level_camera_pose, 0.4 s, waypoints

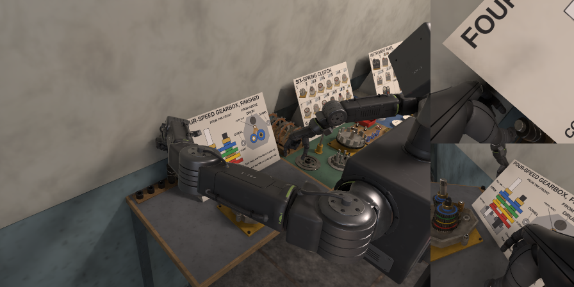R 307 672 907, -9 97 -23, -93 0 36, 32, tips 12 9 105, 13 70 105, 5 37 62, -8 34 56, -18 33 50. L -143 681 908, -2 100 4, 47 4 -88, 14, tips 13 -21 104, 13 -58 105, 5 -37 62, -8 -33 55, -18 -33 50. Base. Camera 825, 2 57 82, 100 -3 0
R577668477491597477407500536032t500500500i500500500m500500500r500500500l500500500 L464670477498600504547504412014t500500500i500500500m500500500r500500500l500500500 B500500500

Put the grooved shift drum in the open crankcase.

R577668477492597477407500536032 L464670477498600504541505409015t500501501i500499501m500500501r499500500l500500501
